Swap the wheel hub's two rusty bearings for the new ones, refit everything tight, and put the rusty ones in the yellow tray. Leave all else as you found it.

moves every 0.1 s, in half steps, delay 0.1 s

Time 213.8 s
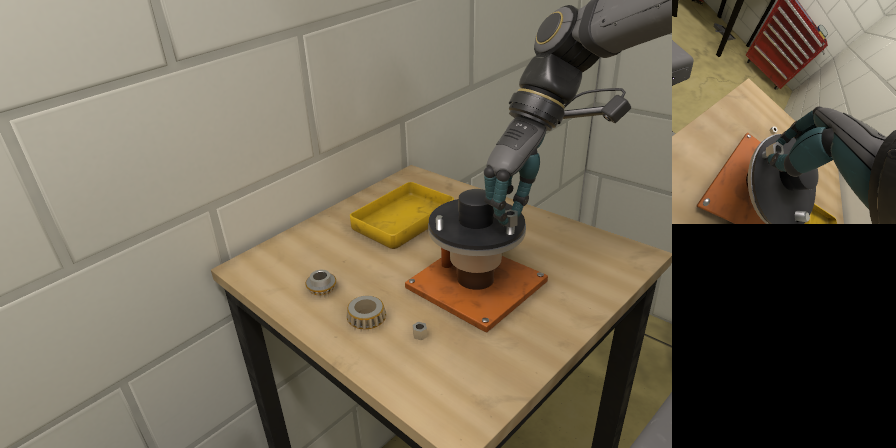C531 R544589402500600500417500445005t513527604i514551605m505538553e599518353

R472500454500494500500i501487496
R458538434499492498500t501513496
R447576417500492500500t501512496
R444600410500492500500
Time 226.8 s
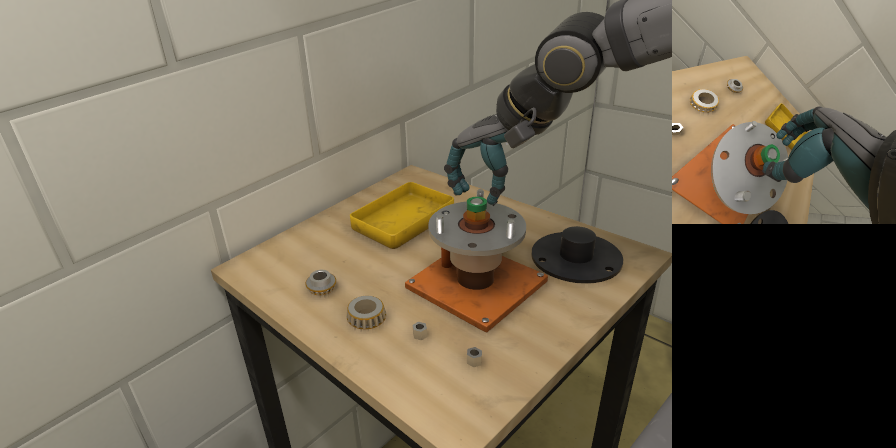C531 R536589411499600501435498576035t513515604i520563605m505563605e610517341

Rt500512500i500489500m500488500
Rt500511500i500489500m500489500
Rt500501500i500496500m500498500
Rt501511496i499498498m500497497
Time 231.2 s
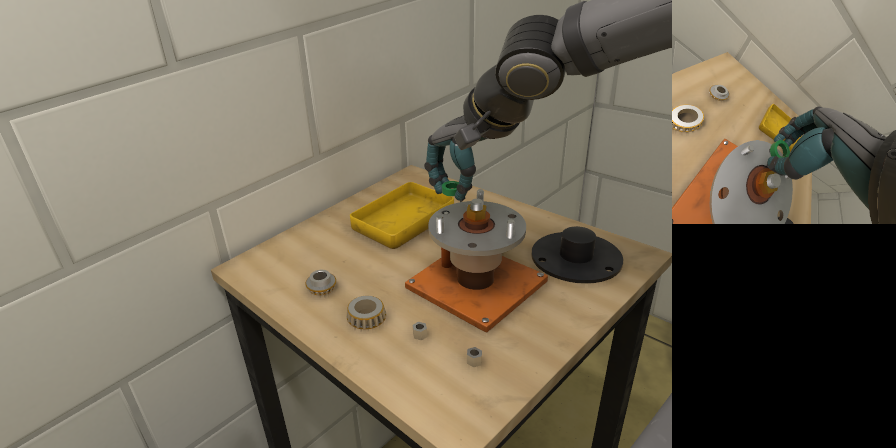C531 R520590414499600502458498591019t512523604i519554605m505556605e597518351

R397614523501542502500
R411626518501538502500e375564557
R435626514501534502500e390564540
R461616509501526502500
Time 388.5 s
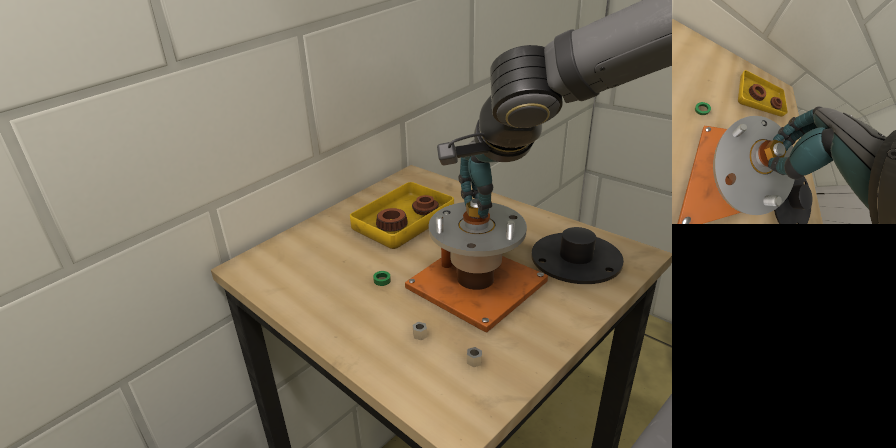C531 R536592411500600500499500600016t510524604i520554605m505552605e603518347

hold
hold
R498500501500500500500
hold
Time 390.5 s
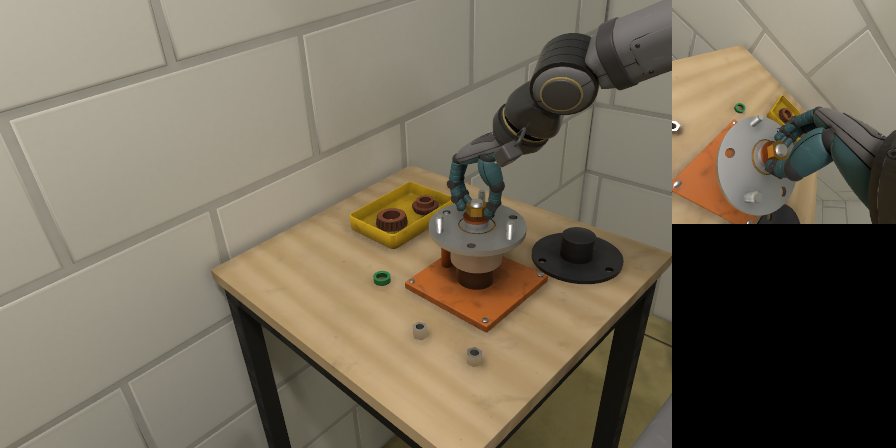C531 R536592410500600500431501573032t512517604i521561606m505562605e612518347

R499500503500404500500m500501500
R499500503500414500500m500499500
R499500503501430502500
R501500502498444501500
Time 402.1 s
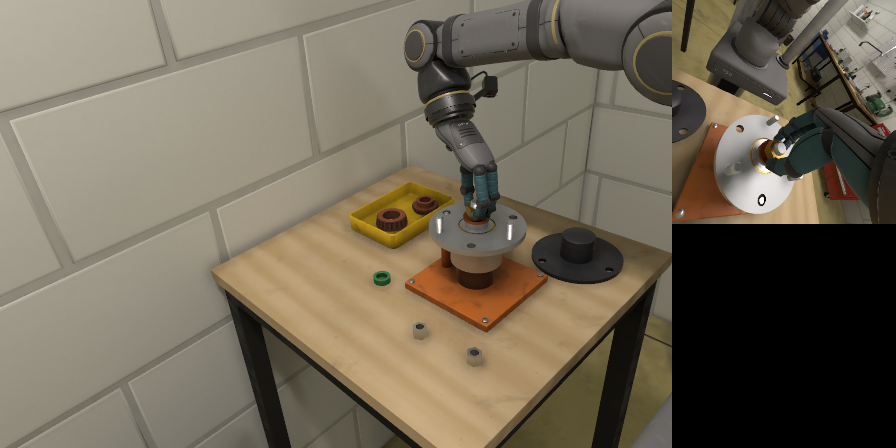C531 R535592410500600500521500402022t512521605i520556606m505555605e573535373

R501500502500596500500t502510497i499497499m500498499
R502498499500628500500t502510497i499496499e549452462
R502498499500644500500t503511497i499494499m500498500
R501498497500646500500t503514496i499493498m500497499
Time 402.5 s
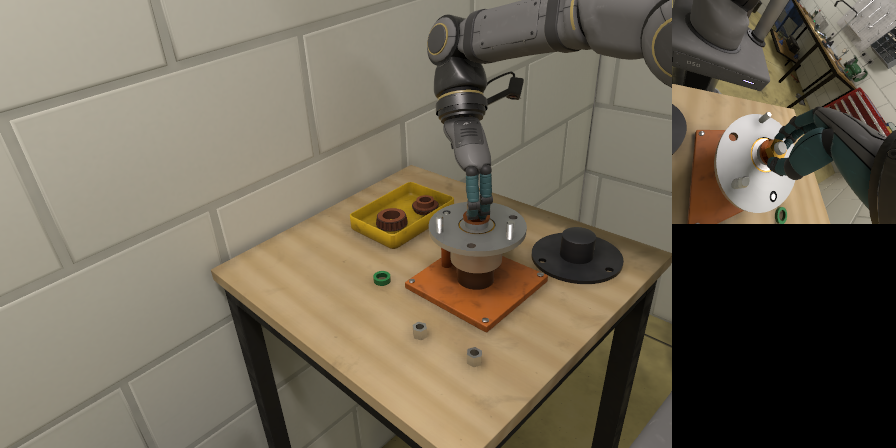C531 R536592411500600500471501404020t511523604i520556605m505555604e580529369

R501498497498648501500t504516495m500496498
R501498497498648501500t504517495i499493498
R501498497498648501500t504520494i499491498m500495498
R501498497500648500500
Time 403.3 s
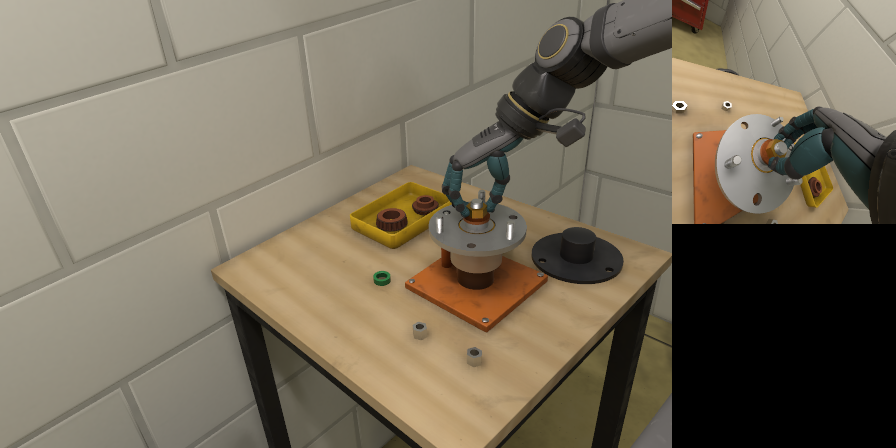C531 R536593411502600500409502542018t511524604i520555605m505554604e608517347

R496498498502594503500
R496498498499592503500
R496500498501594502500
R494500499501608502500
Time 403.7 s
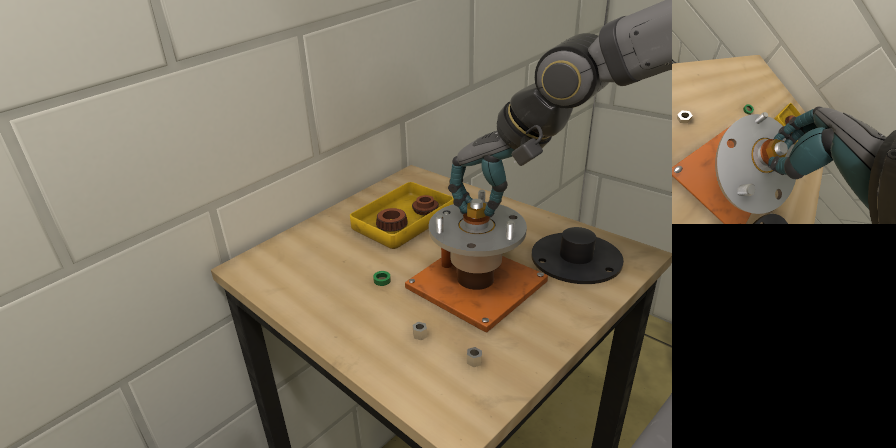C531 R536593410501600499444501583018t511524604i520555605m504554604e608517343

R496498501503618501500
R496498501504598502500t506517495i498490497
R497498502504560502500
R497498502
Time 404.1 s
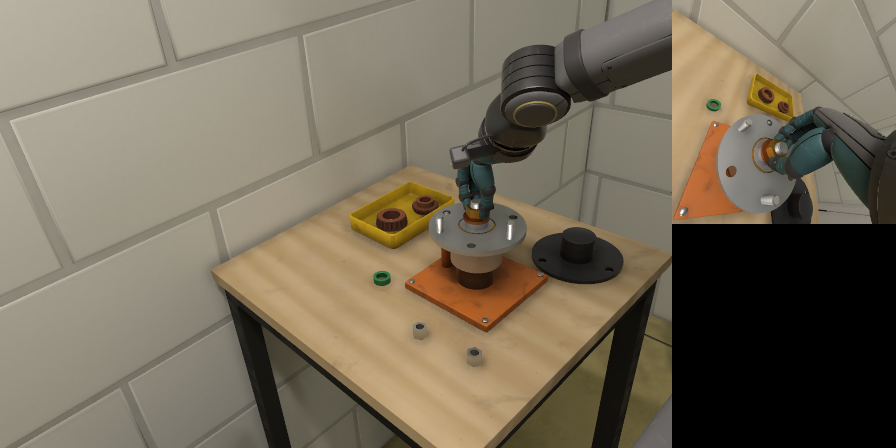C531 R536592410500600500496500600018t511524604i520555605m504554604e602518345

hold
hold
hold
R499500503500500500500
hold
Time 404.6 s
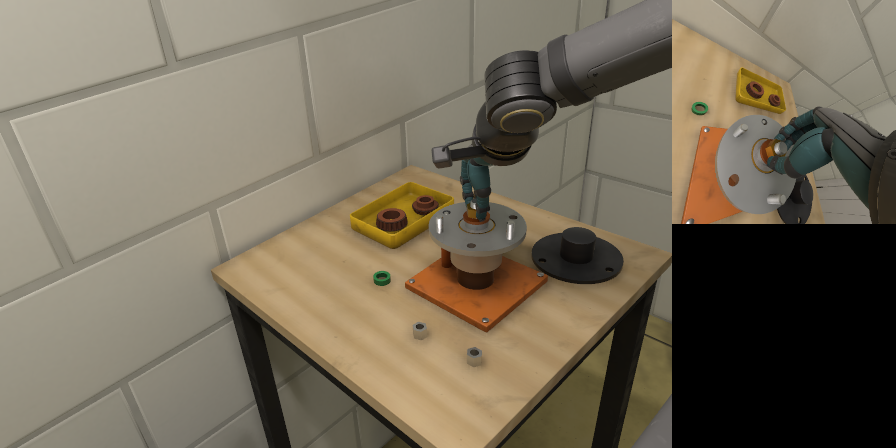C531 R536592410501600500498500600018t512524604i519555605m504553604e601518346

hold
R498500501
R499500503500500500500
hold
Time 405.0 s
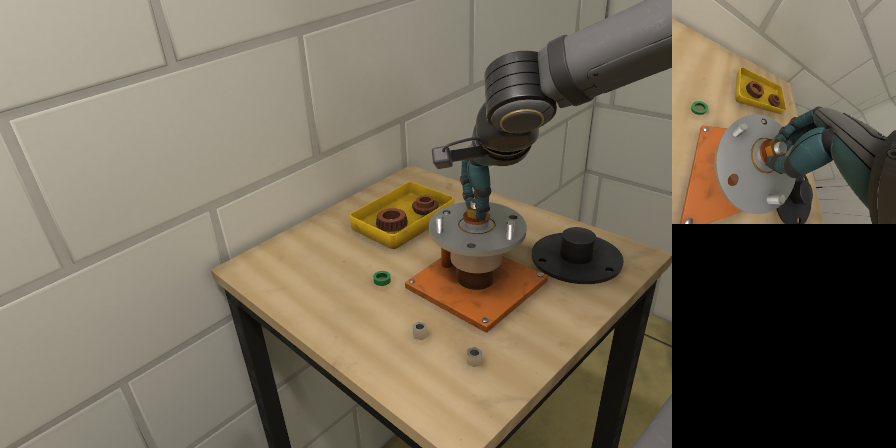C531 R536592410501600501498499600018t513524604i519555605m504553604e601518346

hold
hold
R497500502t502515496i499492498m500496498
R494498502499494503500t501506498i500497499m500498499
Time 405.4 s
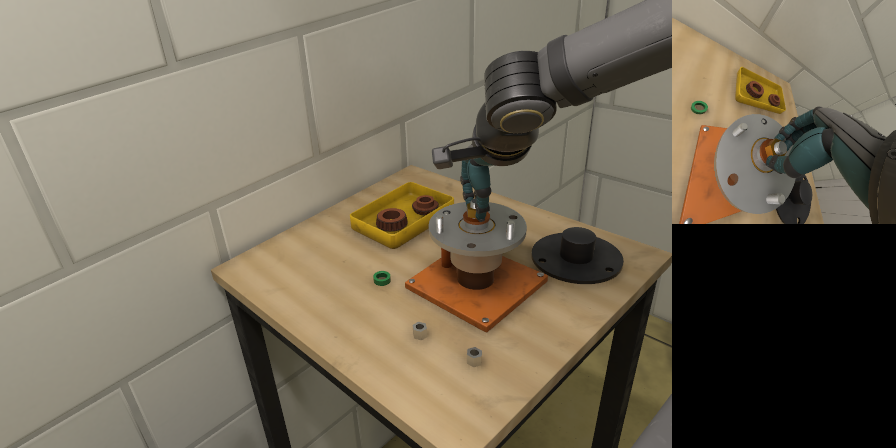C531 R536592410501600501498499600018t513524604i519555605m504553604e601518346

R494498502498456504500t500499500i500501500m500501500
R496500501497416502500t500499500m500501500
R497500499499392503500t500498500i500502500m500502500
R498498501501394502500t501498500i500503500m500502500
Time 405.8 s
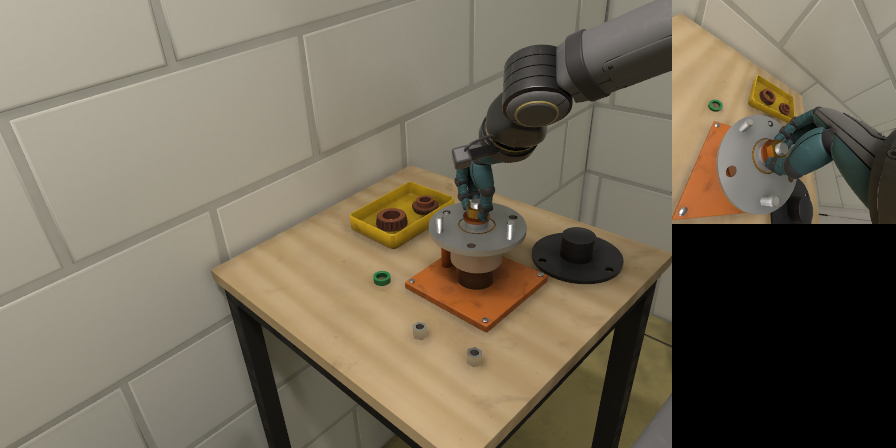C531 R536593410500600499456501590023t513522604i520557605m504556604e606517343

R499498503502402503500t501494500i500505500m500504500
R499498503501410502500t500495500i500505500m501506500
R499500503500410500500m501507500
R499500503500406500500m501504501
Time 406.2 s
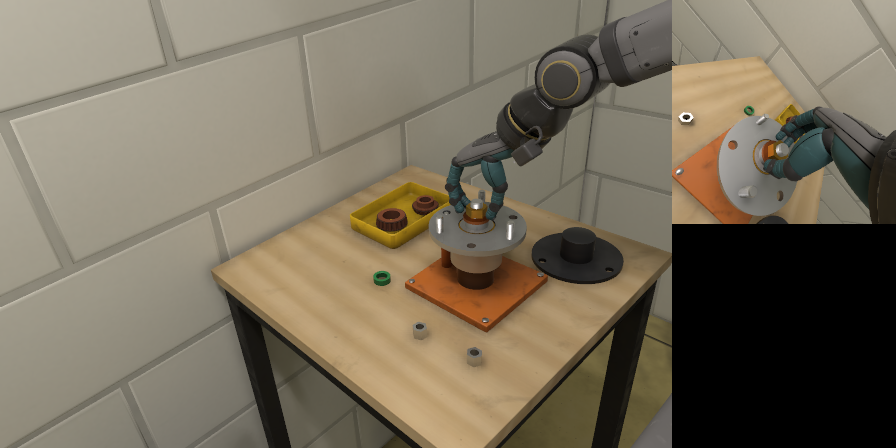C531 R536593410500600499420501561032t513517604i520562605m505562604e609517344

R499500503500392500500m501501501
R498498501501376502500
R497496502501362504500
R497496502501356504500
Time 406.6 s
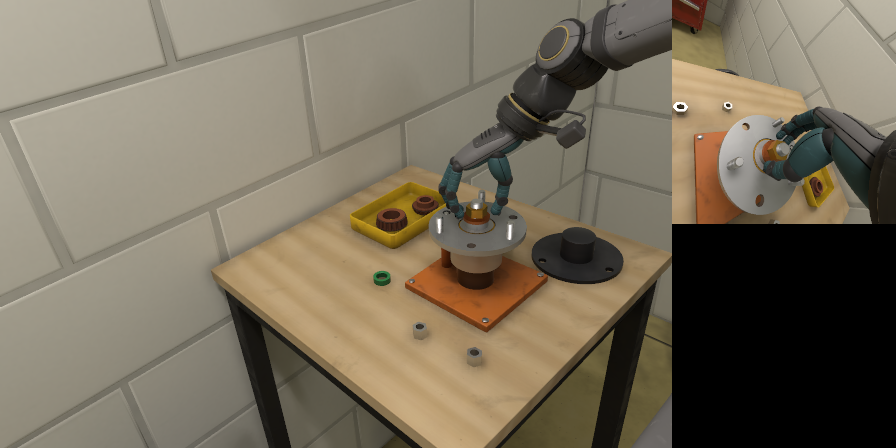C531 R536592410501600500401501488034t513516604i520563605m506563605e600518352

R498498504499354503500e392538577
R500500500499354503500
R502500499498354501500
R502500499498356501500
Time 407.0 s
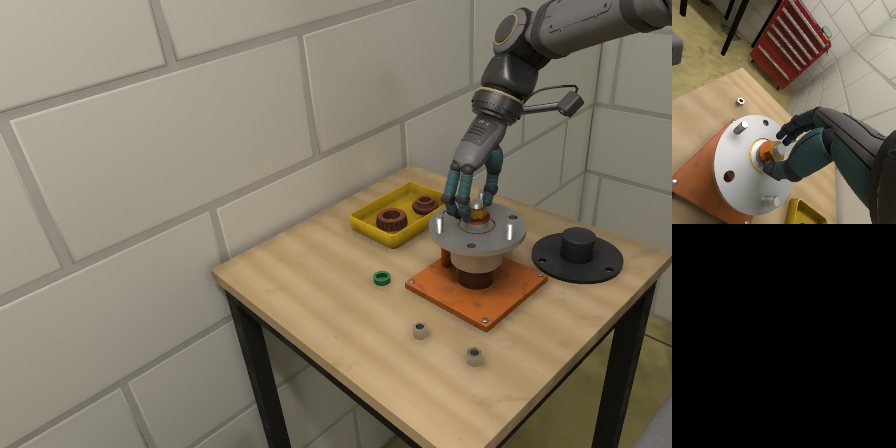C531 R535592411500600501443501418034t513516604i520563605m506563605e584525365

R502500499497356499500
R500500500499358498500i500499500m500499500
R500500500499386498500t499506500i500494500m500494500
R501498502500430500500t499511500i500488500m500488500
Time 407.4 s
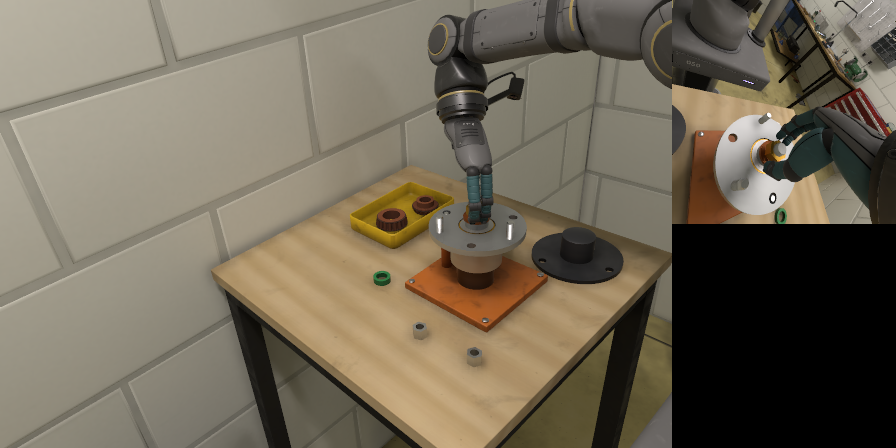C531 R535592410500600500514500401029t513518604i520560605m506560605e574534373

Rt500504500i500498500m500498500
Rt501509498i500497499m500497498
R500500500500528500500t502516495i499495497m499496497
R500500500500574500500t502519494i499492498m499493497
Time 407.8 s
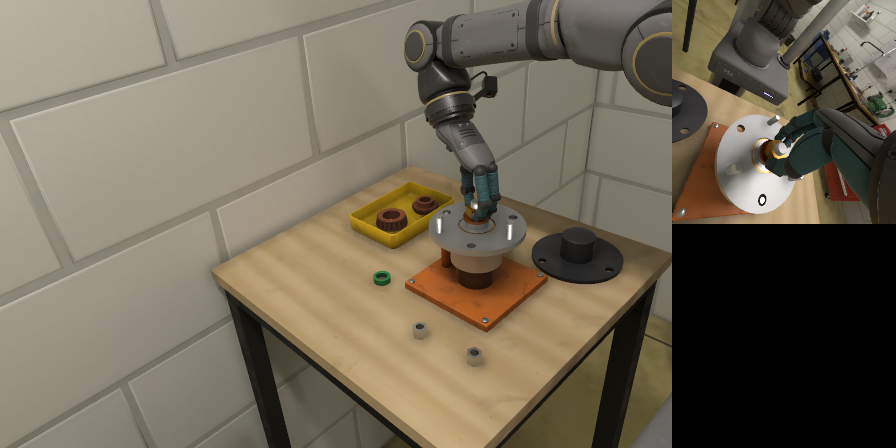C531 R535592411500600500519500402021t513522604i520556605m505555604e573535373

R502500499500616500500t502519494i499491498m499492498
R501498497500638500500i499491498m500493498
R499498498498644501500i499491497
R499498498498646501500t502519494
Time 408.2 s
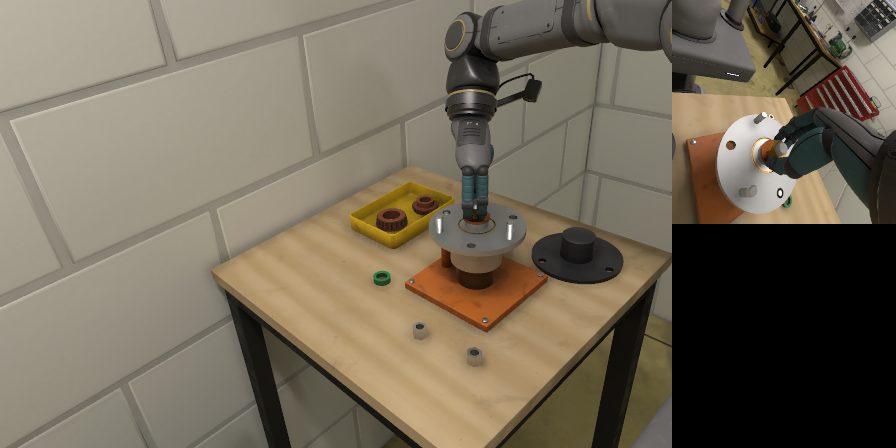C531 R536593411501600501452501413019t513523604i520555605m505554604e582527368

R499498498498646501500i498492498
R499498498500648500500
R499500498500646500500
R499500498500646500500
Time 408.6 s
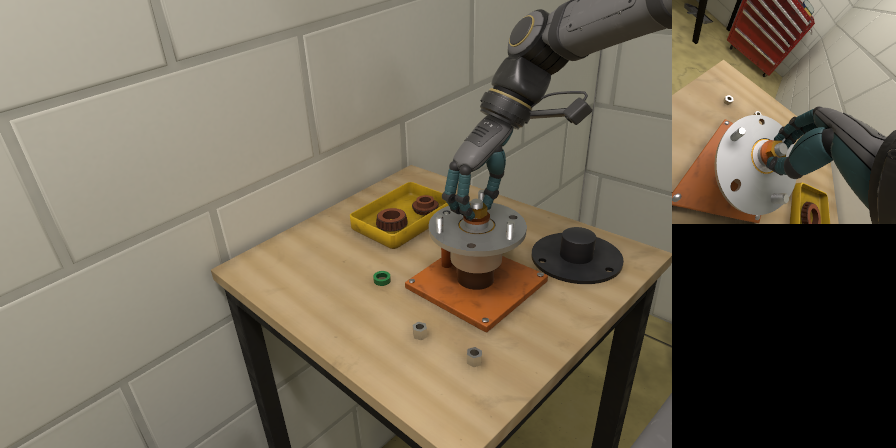C531 R536593411501600500403501478019t512523604i520555605m505554604e596519355

R500500500501638502500
R500500500501626502500
R498500501502610503500
R498498501502596503500
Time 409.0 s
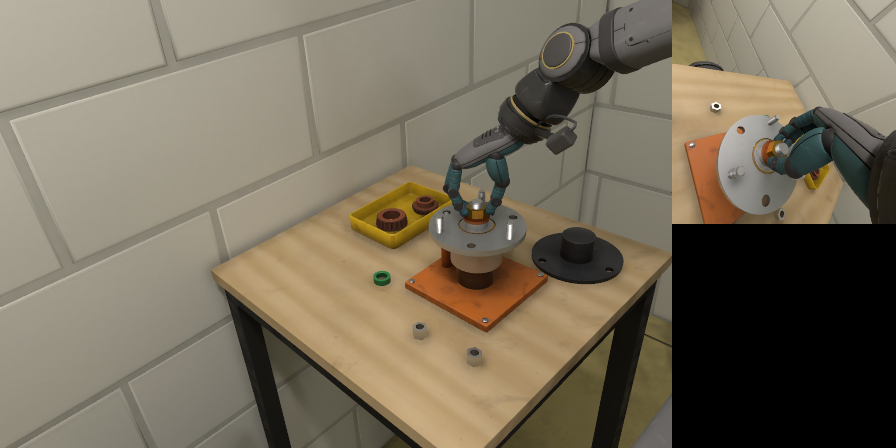C531 R536593410501600499417501555018t512524604i520555605m505555604e608517346

R497500499501590502500
R497500499500590500500
R497500499500598500500
R498500501502612499500m500491497
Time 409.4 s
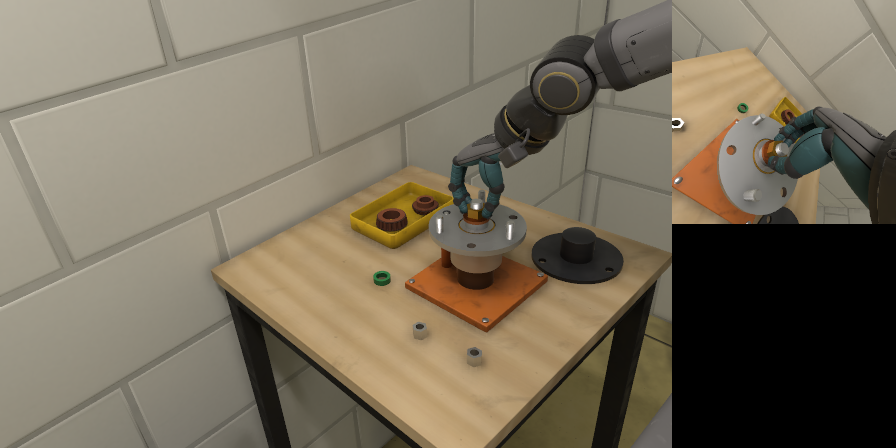C531 R536593410500600499450501586018t511525604i520555605m505555604e607517342

R499500503503610501500
R499498503504580499500
Rt502511497i499494498m500494498
Rt500503500i500499500m500499500
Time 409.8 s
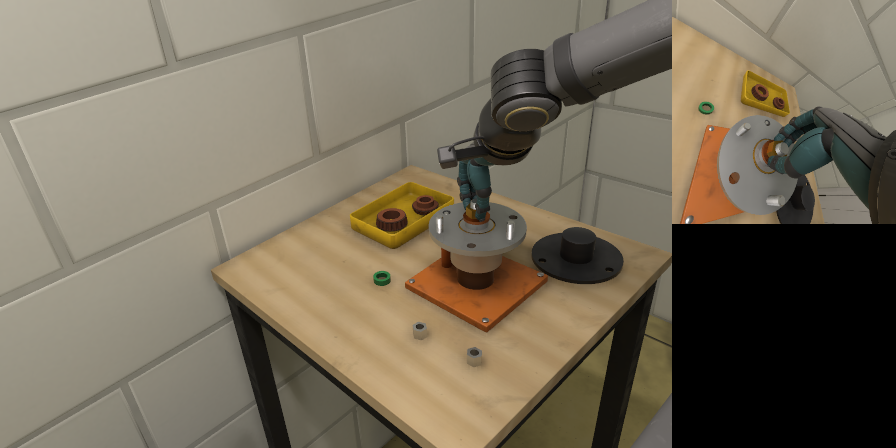C531 R536593410500600500498500600018t512524604i520555605m505555605e602518346

R499500503500490500500t500499500i500501500m500501500
R498500501498448501500i500502500m500502500
R500502500497410499500t500499500i500502500m500502500
R501500502500392500500t500498500i500503500m500503500
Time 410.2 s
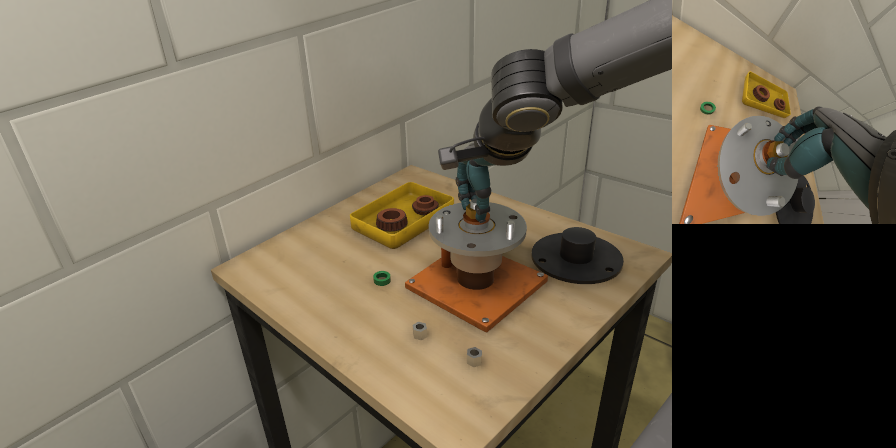C531 R535593410500600499475501597022t512522604i520557605m505558605e604517344

R502498503501394502500t500494500i500505500m500506500
R501496504502404503500t500493500m500506500
R501498504501410502500t501495500
R501500502500410500500t501498500m500501500
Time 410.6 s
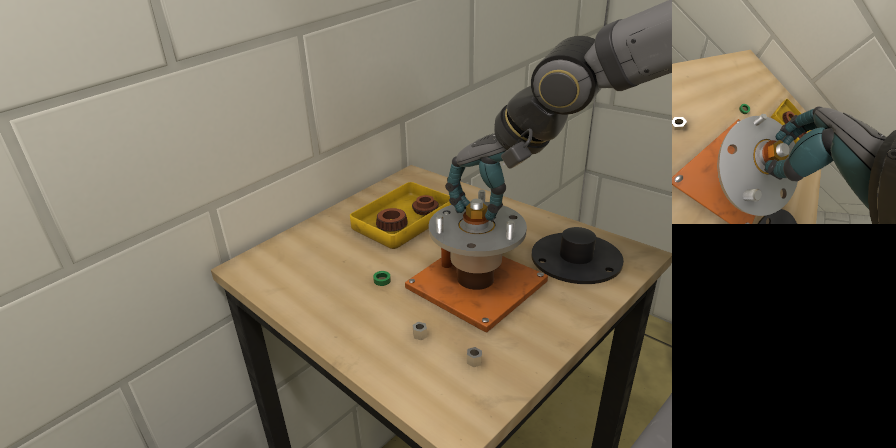C531 R536593410500600499423501564034t512516604i520562605m505564605e608517343

R499500503500402500500i500501500m500499500
R498500501500386500500
R497498502501370502500
R497496502501360504500
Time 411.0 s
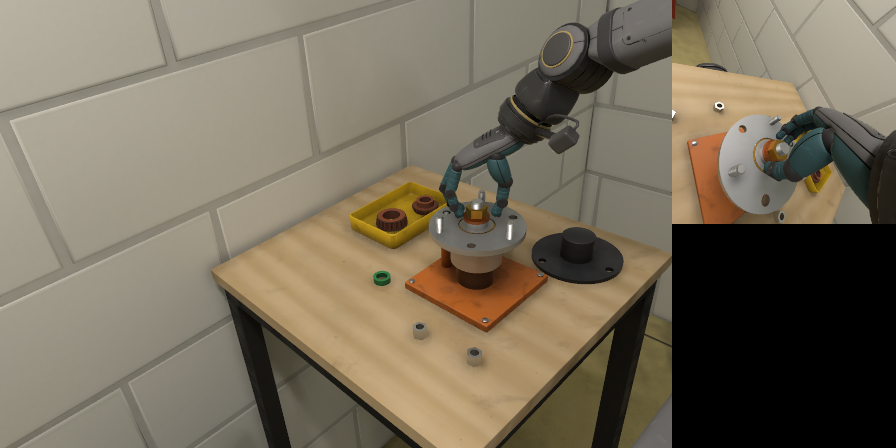C531 R536593410502600499400502504034t512516604i520563605m505563605e603518350

R497496502501356504500e396530572
R499498503499354503500
R500500500499352503500
R502502499498354501500
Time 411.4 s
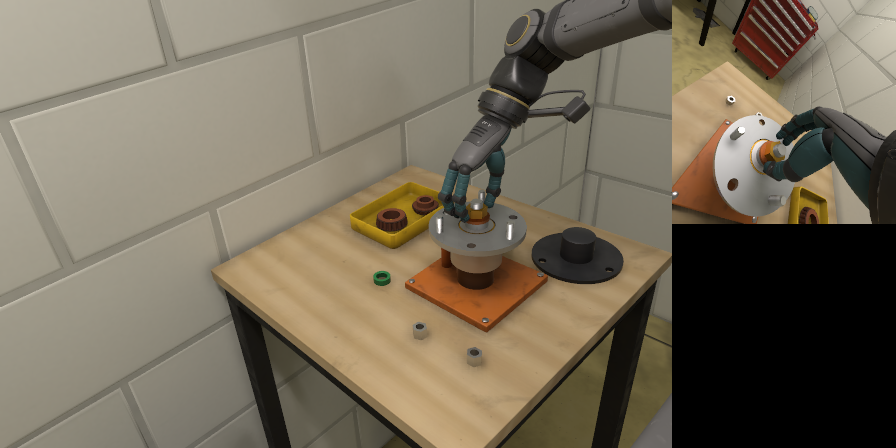C531 R535592411500600501423501436034t512516604i520563605m505563605e586524362

R502502499498354501500
R502500499497356499500
R500498500499360498500t500502500i500498500m500498500
R501498502499398498500t500508500i500492500m500493500
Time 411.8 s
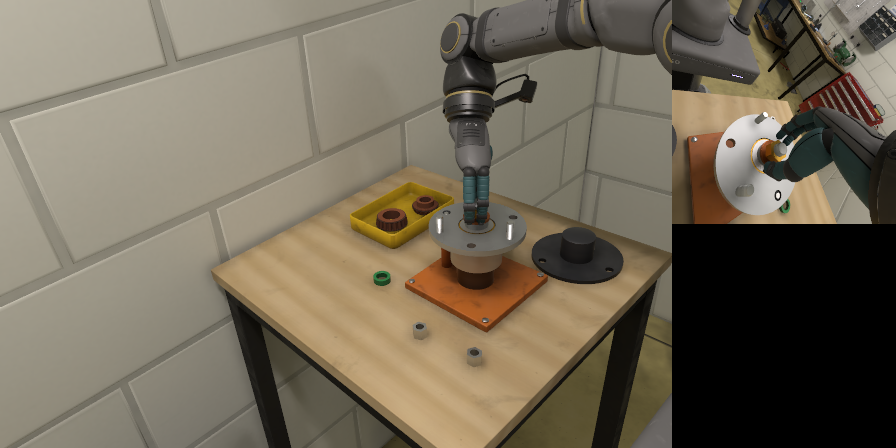C531 R535593410500600500506500400032t513517604i520562605m505562605e575533372

R500498500500444500500t500512500i500488500m500489500
Rt500502500i500499500m500499500
R500500500500496500500t501507498i500499499m500499499
R500500500t502515495i499496498m500497498
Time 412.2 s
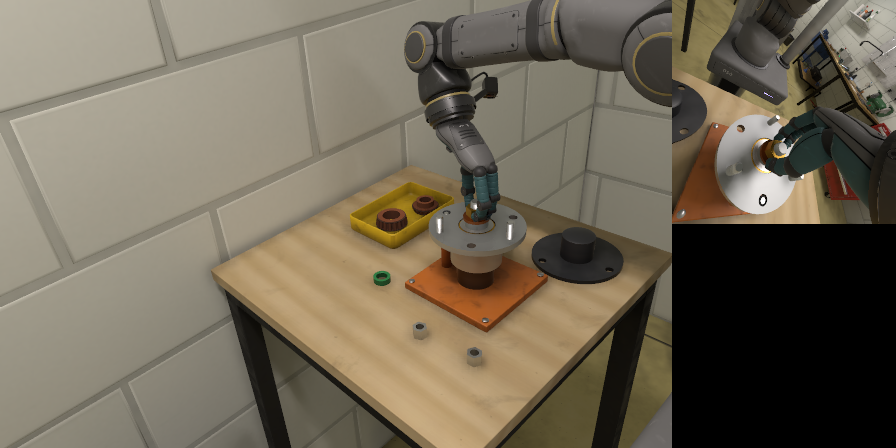C531 R535593411500600500521500402023t513521604i520557605m505557605e573535373

Rt502517495i499493498m500494498
Rt501517495m500495498
Rt501517495i499492498m500496498
Rt502519494i499490498m499494498
hold
R502498499500522500500
R502498499500564500500m500494498
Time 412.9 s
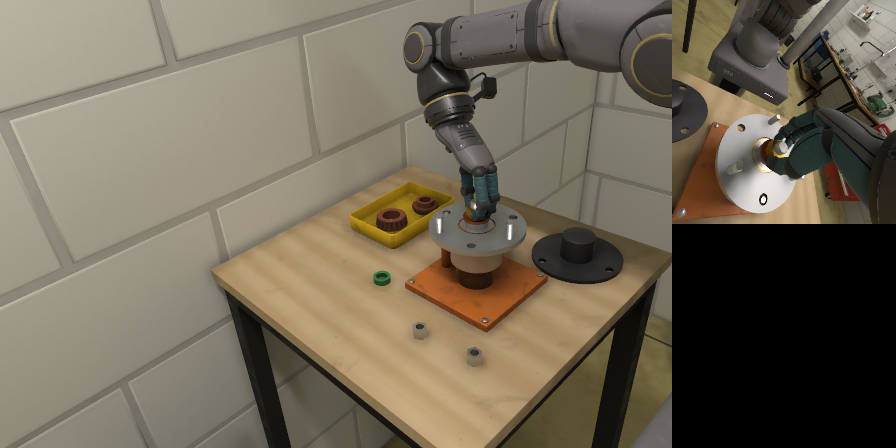C531 R536593411501600500516500401019t512523604i521555605m505554604e573535373

R502498499501608502500t502520494
R501498497501634502500
R499498498498644501500
R499498498498646501500
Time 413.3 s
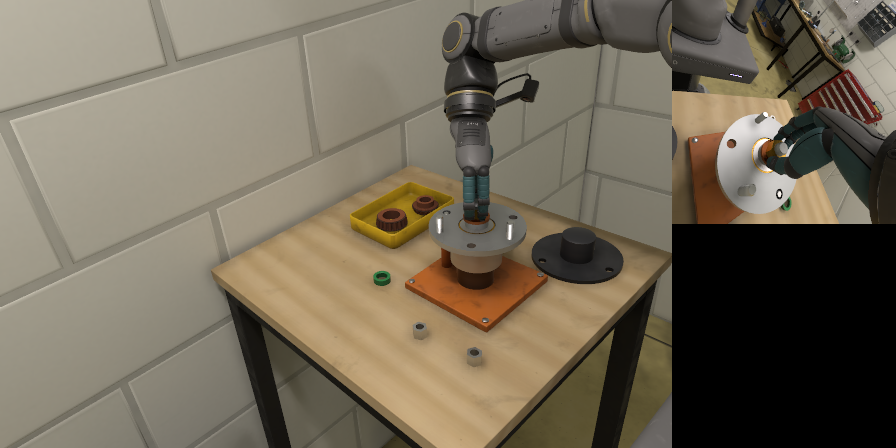C531 R536593411500600501455501411019t512523604i521554605m505554604e581528369

R497498499498646501500
R499500498500646500500
R499500498500646500500
R499500498500646500500
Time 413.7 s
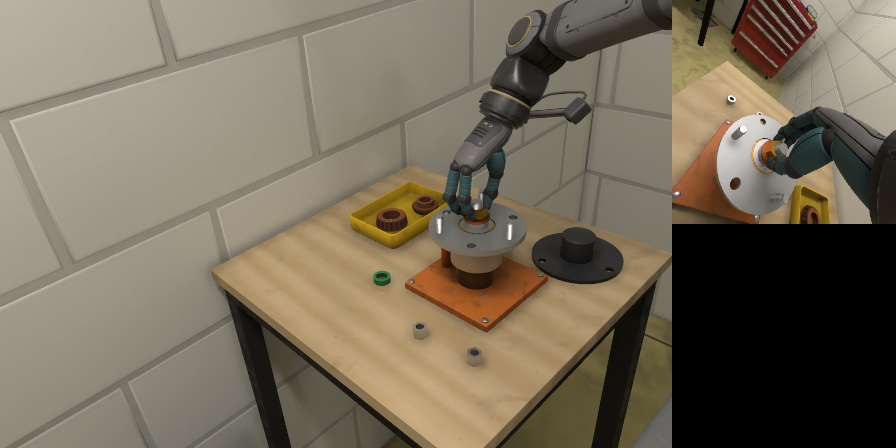C531 R536593411501600500401501484018t511523604i520554605m505554604e595520356

R499500498500638500500
R500500500501626502500
R498500501501612502500t505519494
R498500501504598502500
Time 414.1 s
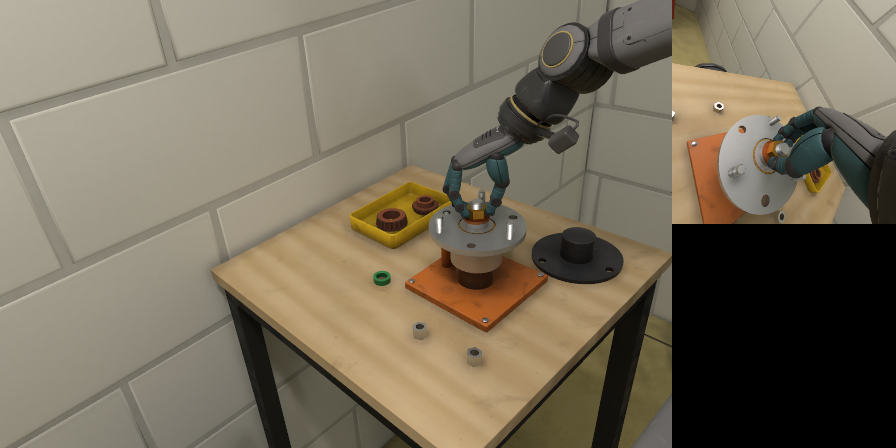C531 R536593410501600499412501547018t511524604i521554605m505555604e608517346

R497500502503592501500
R497500499503590501500
R498500501500596500500
R498500501502608499500
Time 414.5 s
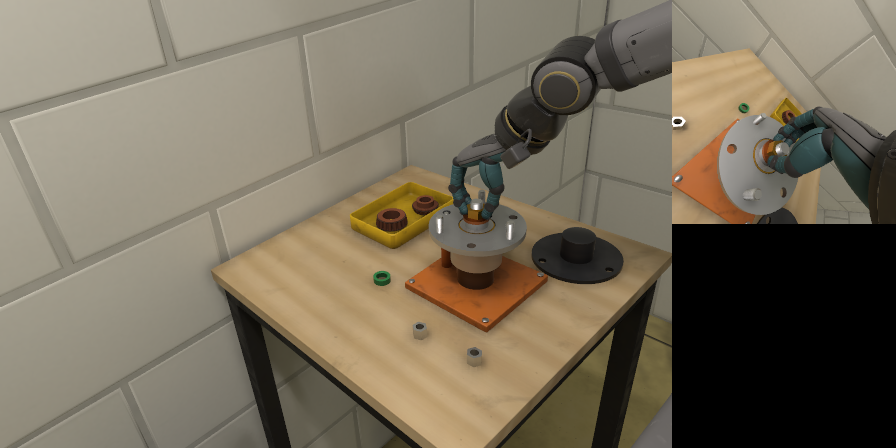C531 R536593410500600499448501585017t512525604i521554605m505556604e607517342

R498500504502612499500
R498498504504586499500t504516494i498491497m500491497
Rt503513496i498493498m500493498
Rt501504499i499498499m500498499
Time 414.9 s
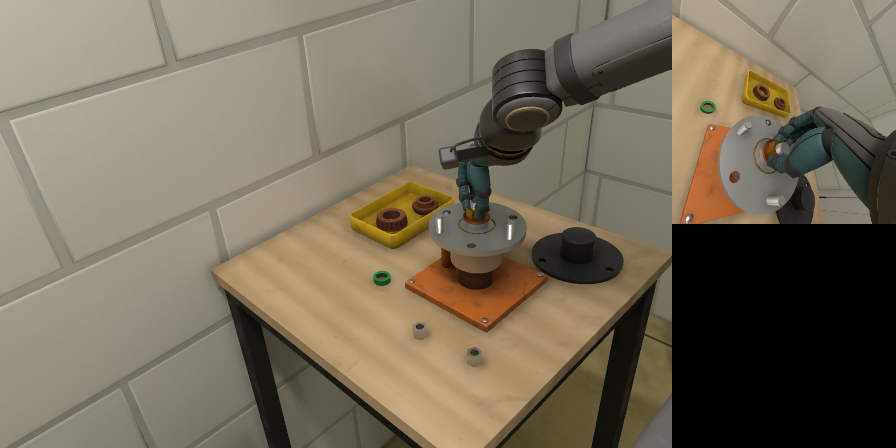C531 R536593410500600500497500600018t513524604i520554605m505555604e602518346

R499500503500496500500t499500500i500501500m500501500
R501500502500458500500t500499500i501502500m500502500
R500500500497416499500t500499500i500502500m500502500
R501500502500394500500t500499500i500503500m500503500
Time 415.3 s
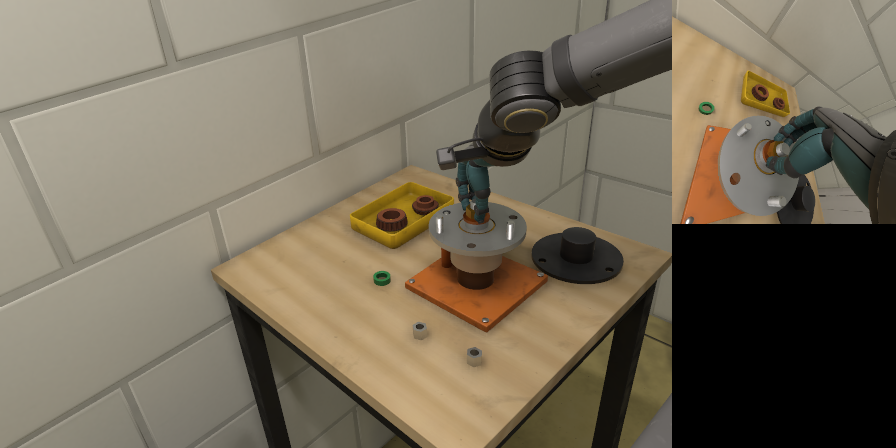C531 R535593410500600499479501598022t513523604i521556605m505558604e604517344

R501498502501394502500t499494500i500506500m500506500
R501498504502404503500t499492499m500508500
R501498504501410502500t500494500i500504500
R501498504500410500500t500497500m500502501
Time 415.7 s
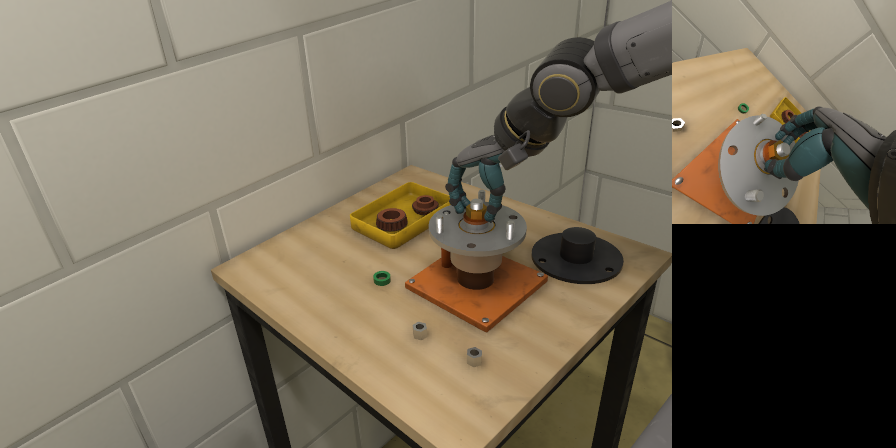C531 R536593410500600499425500566035t512516604i521562605m505566605e608517343

R499498503500404500500m500498500
R498500501500390500500
R498498501501372502500m500498500
R497498502502360503500
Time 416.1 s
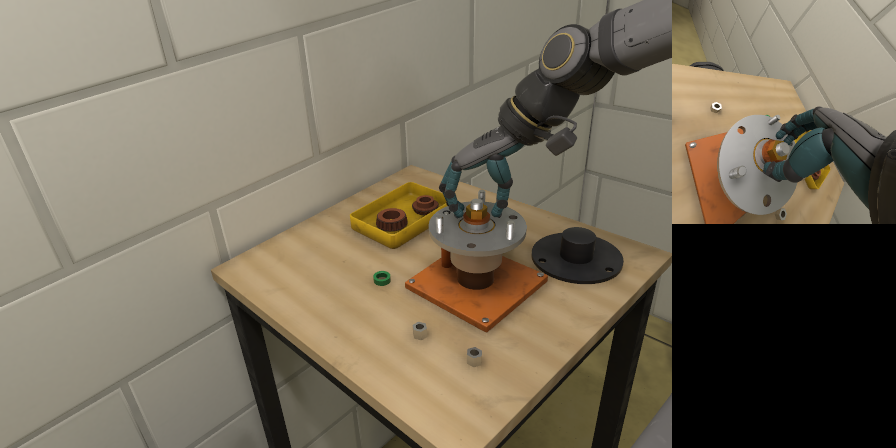C531 R536593410502600499402502518035t512515604i521562605m505563605e604518350

R497496502501354504500
R498498501499354503500e396540579
R500500500498354501500
R500500500498354501500
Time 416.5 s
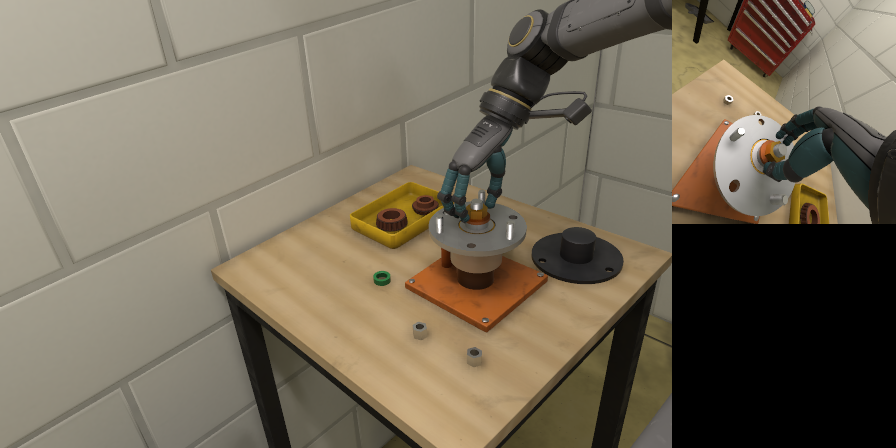C531 R535593411500600501428501431035t512515604i521562605m505563605e587523362

R500500500498354501500
R503500501497354499500
R502500499497356499500t500501500i499499500
R500498500497390499500t500507500i499493500m501494500
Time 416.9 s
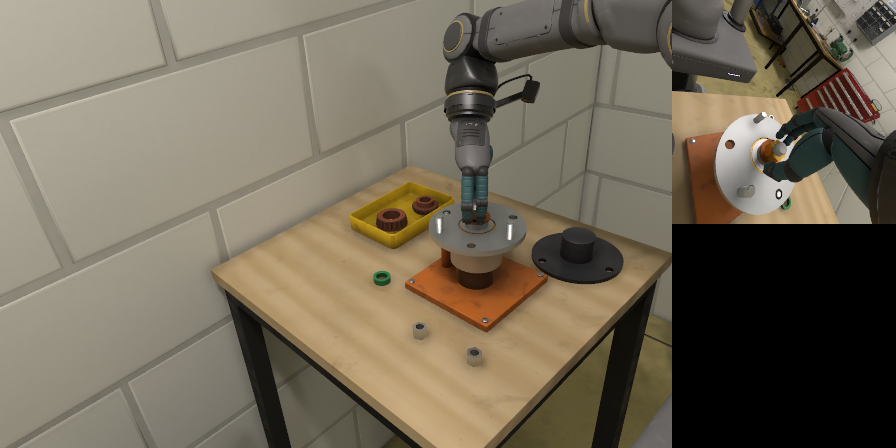C531 R536593410500600500503500400034t512516604i520562605m505563605e576533372

R500498500500436500500t500512500i500488500m501488500
Rt500511500
Rt501504499i500499499m500500499
R500500500500532500500t502511496i499498498m499500498e504492492
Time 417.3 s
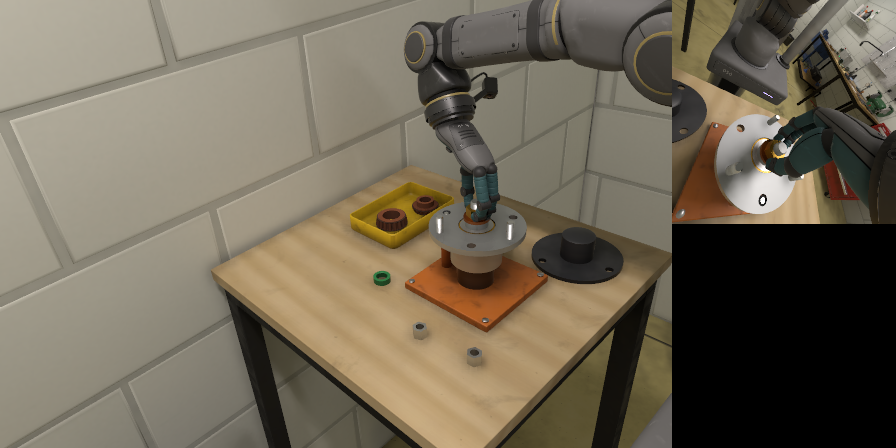C531 R535593410500600500521500402021t512521605i521555606m506554605e573535374

R501500502500578500500t502516494i498496497m499498497
R500498500500618500500t502510497i499497499m500499499
R502498499498640501500t502510497i499495499m500498499
R501498497498646501500t502512497i499494499
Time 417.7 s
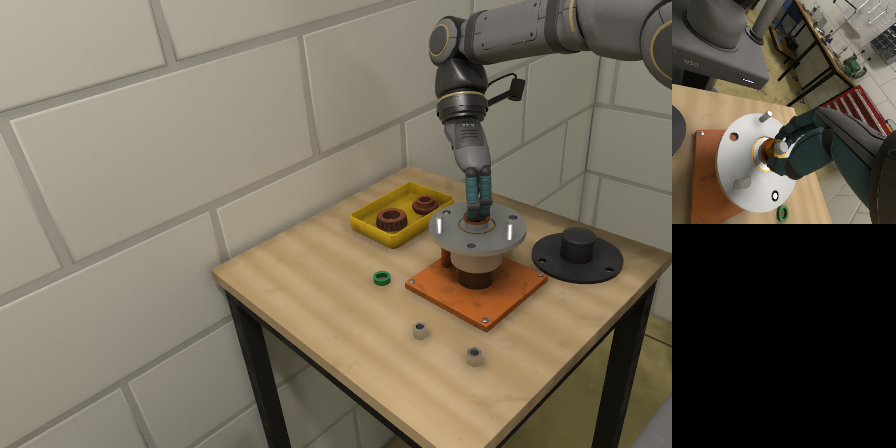C531 R536593411500600501459501409020t512522604i520556605m505555603e578530370

R501498497498648501500t503515496i499493498m500497499
R501498497500648500500t503517495i499493498m500496499
R501498497498648501500
R501498497498646501500t504519494i499491498m500495499
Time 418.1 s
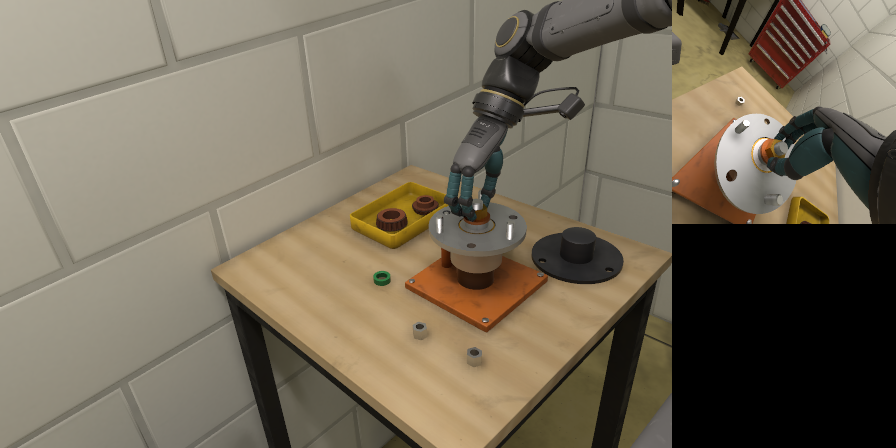C531 R536593411501600500405501469019t511523604i520555605m505554603e592521358

R501498497498646501500
R499498496500638500500m500494498
R498498497501624502500
R498498497502608503500
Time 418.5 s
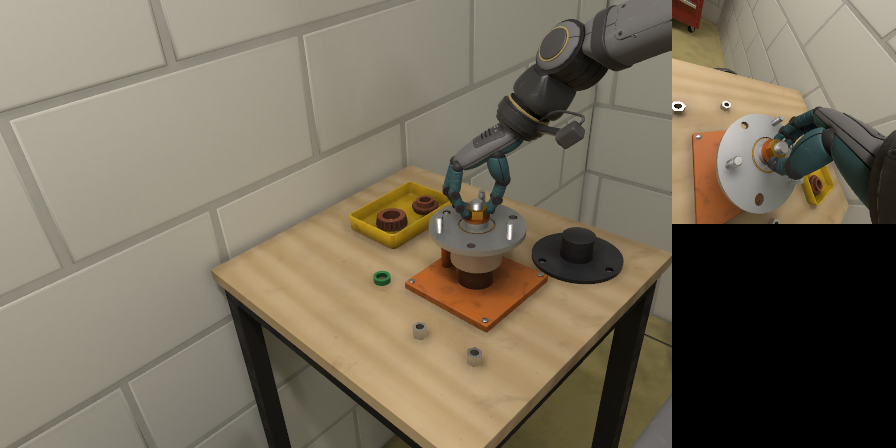C531 R536593411502600499407502537018t510524604i520555605m505554604e607518348

R496498498502596503500t506518494
R496498498501592502500
R496500498501592502500
R496500498500600500500
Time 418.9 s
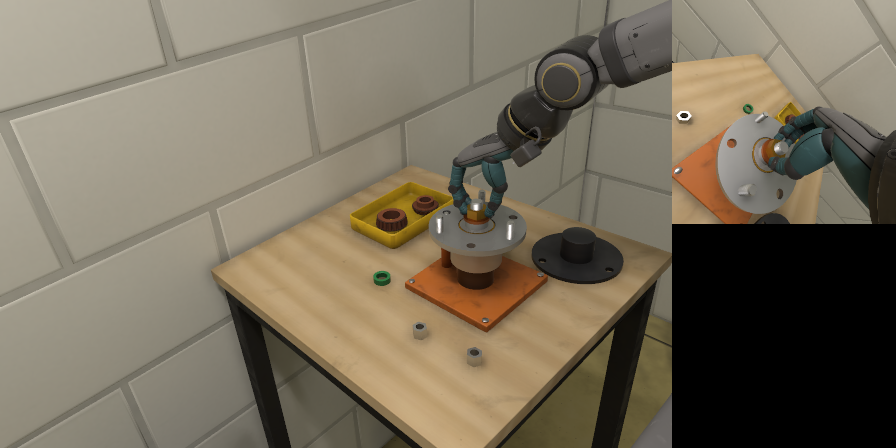C531 R536593411501600499445501583018t511524604i521555605m505554604e608518343

R494500499503612501500
R496498501503608501500
R496498501504576502500t506518495i498490497
hold
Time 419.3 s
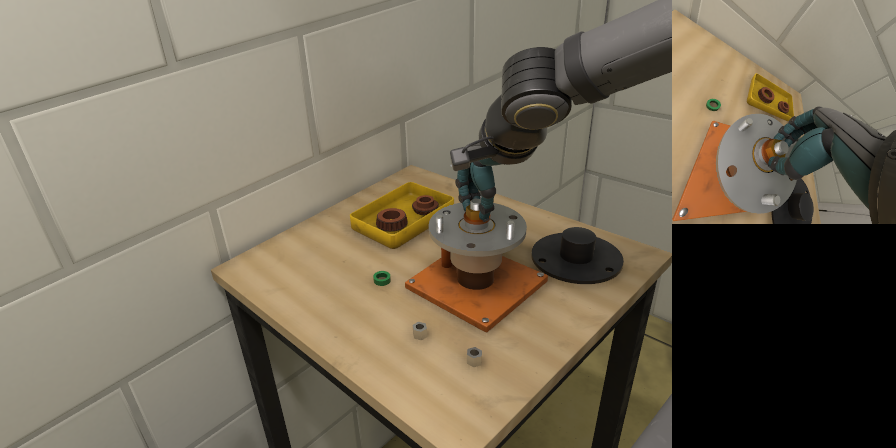C531 R536593410500600500495500600018t511524604i520555605m505554604e602518345

R496498501501514502500
hold
hold
hold
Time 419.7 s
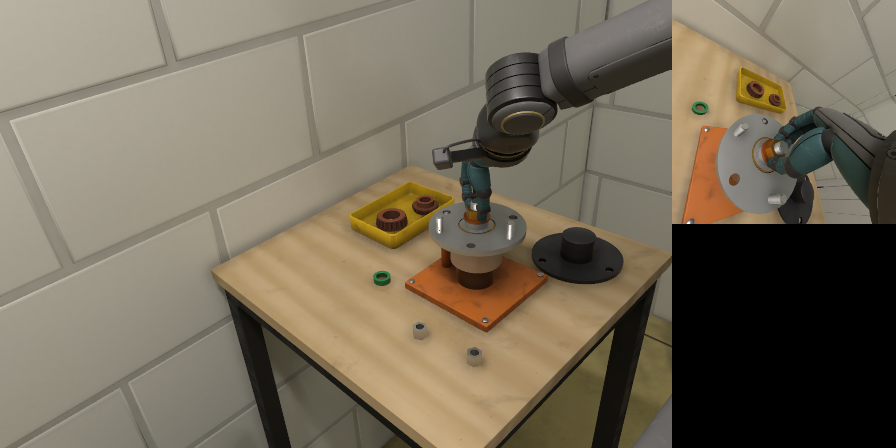C531 R536593410500600500499500600018t511524604i520555605m505554604e601518346

R498500501500500500500t507518494
hold
hold
hold
Rt505517494
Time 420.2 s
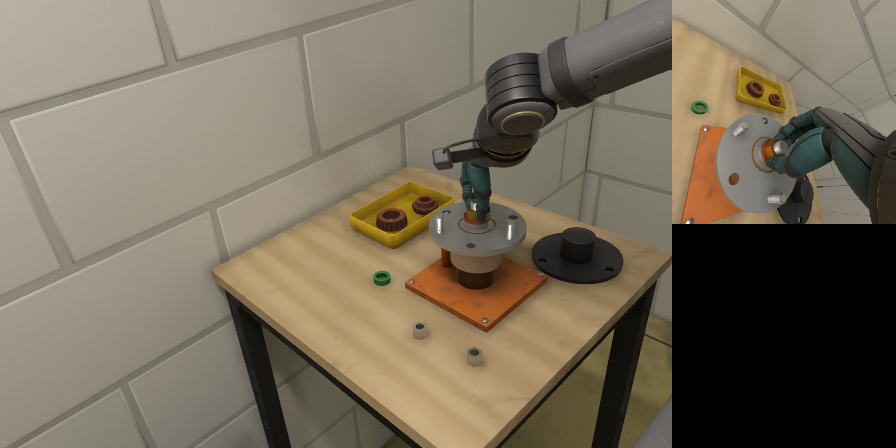C531 R536593410501600500499500600018t513524604i520555605m505554604e601518346

Rt502508498i499495499m500497499
R494498502498492501500t499500500i500501500m500501500
R494500502498456501500t500499500
R494500502498414501500t500499500i500502500m500502500
